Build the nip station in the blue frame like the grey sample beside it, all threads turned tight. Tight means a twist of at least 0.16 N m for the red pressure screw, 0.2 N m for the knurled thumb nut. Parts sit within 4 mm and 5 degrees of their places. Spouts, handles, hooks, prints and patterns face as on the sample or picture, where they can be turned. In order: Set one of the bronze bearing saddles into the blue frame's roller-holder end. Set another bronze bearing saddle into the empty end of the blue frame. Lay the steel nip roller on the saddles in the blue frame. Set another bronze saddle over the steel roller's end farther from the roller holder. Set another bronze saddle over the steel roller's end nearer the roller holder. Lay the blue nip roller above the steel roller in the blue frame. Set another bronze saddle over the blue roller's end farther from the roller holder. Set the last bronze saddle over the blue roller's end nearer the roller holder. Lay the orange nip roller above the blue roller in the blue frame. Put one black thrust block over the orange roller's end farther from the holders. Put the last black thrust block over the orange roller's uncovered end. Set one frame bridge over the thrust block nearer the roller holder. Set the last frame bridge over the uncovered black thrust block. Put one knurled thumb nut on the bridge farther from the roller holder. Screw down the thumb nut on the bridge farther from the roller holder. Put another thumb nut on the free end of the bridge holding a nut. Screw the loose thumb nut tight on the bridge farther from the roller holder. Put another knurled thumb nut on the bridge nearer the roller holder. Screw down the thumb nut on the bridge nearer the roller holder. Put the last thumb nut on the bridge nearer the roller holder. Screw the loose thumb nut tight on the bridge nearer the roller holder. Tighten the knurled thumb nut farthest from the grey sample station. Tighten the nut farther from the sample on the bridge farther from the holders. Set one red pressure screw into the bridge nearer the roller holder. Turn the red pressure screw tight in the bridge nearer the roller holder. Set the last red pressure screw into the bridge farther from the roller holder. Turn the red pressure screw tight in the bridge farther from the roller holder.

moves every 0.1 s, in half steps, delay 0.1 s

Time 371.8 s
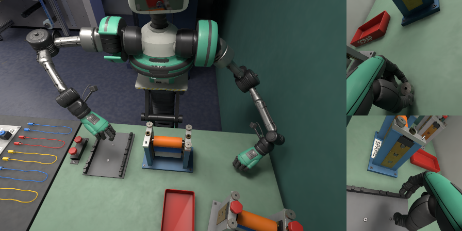C552 R427674358500600500587500451038t515520624i524573626m506574625r490540566l479538559e358611434 L584712339500600500591500542011t515472624i516435625m506456573r490460565l479461559e598656428

Lm500500497r500500497l501499497
Li501509498m500500497r500500497
Lm500500497l500500498
Lm500500497r500500497l500500498
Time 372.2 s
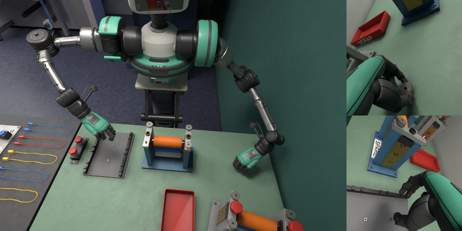C552 R427674358500600500587500451038t515520624i524573626m506574625r490540566l479538559e358611434 L584712339500600500591500542010t515471624i515436625m506456569r490460561l479460555e598656428

hold
L500492500m500500497r500499497l500499498
L497482500
L493470499502498501500m500500497r499499498l500499498
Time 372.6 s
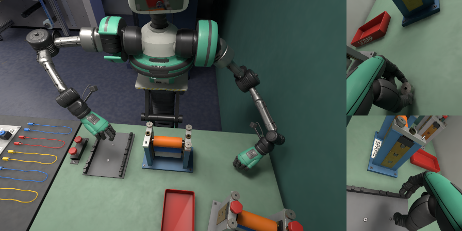C552 R427674358500600500587500451038t515520624i524573626m506574625r490540566l479538559e358611434 L583711339500600500591500542010t515471624i515436625m506456566r491459558l479460553e598656428

L483462498504498501500
L474460496504498501500
L469460497503498503500m500499498r500499499l500499499
L466452497505496504500e510486495
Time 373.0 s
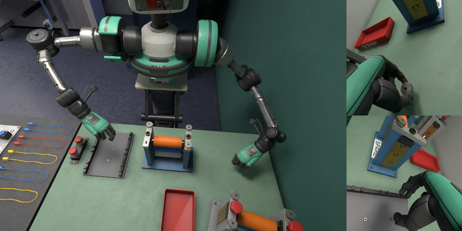C552 R427674358500600500587500451038t515520624i524573626m506574625r490540566l479538559e358611434 L579703339499600502590500544010t515471624i515436625m506456564r490459557l478459551e600654428

L459442496506494502500
L448432492507494504500
L438422492508494507500
L433414492508494507500
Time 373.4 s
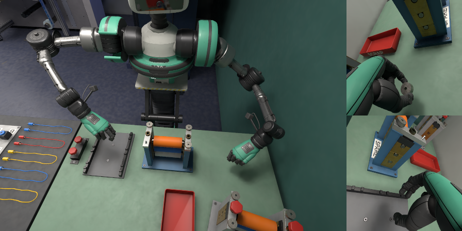C552 R427674358500600500587500451038t515520624i524573626m506574625r490540566l479538559e358611434 L569690338496600507588500547011t515471624i515436625m506455562r490458556l478458551e601652426

L430412492509494505500
L429414494509494505500
L426418494508494507500
L423422494506492505500
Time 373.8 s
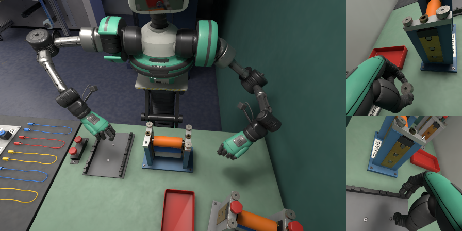C552 R427674358500600500587500451038t515520624i524573626m506574625r490540566l479538559e358611434 L553672337493599513586500551011t515471624i515436625m506455562r490458556l478458551e601649418

L419424496505490504500
L413432499503490505500
L408438500502488504500
L404448501500486500500
